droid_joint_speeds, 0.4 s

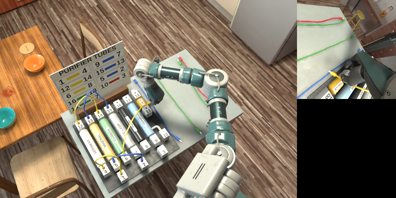R joints 74 69 -80 83 -85 105 18, 459 -421 899, 24 4 -97, -97 8 -24, 12, tips 15 27 124, 15 66 125, 7 44 74, -10 40 67, -22 39 60. Torso joints 690. Base. Camera 132 190 2092, 25 -43 -87, -87 -49 -1

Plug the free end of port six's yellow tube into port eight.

[-0.03, -0.04, -0.03, -0.06, -0.07, -0.03, 0.01, 0.88, 0.000, 0.000, 0.000, 0.000, 0.000, 0.000, 0.000, 0.000, 0.000, 0.000, 0.000, 0.000, 0.000, 0.000, 0.000, 0.000, 0.000, 0.000, 0.000]
